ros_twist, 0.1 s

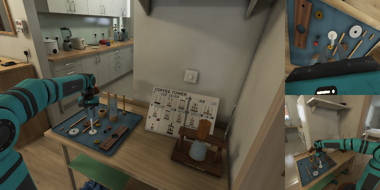R 564 -33 138, 0 0 -100, -18 98 0, 30. Base. Camera -217 -338 676, 90 -1 -44, 1 -100 4

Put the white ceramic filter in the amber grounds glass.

twist: {linear: {x: -0.004, y: 0.004, z: -0.041}, angular: {x: 0.00, y: 0.00, z: 0.00}}
gripper: {position: 0.030}
cmd_vel: {linear: {x: 0.000, y: 0.000}, angular: {z: 0.00}}
